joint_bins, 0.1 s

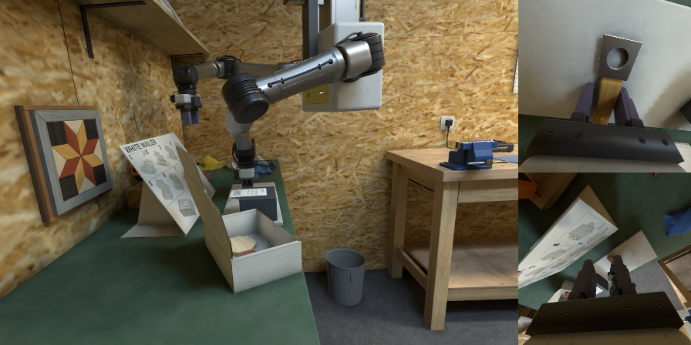R joints 104 33 -108 95 101 -78 102, 552 -150 306, 0 0 -100, -67 -74 0, 30. L joints 76 9 -122 102 67 -61 -89, 364 -12 26, 0 0 -100, 22 98 0, 34. Torso joints 473. Base. Camera 528 1013 343, -20 -95 -22, -98 21 -6

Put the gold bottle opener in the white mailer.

128 128 128 128 128 128 128 81 128 128 128 128 128 128 128 0 128 128 128 128
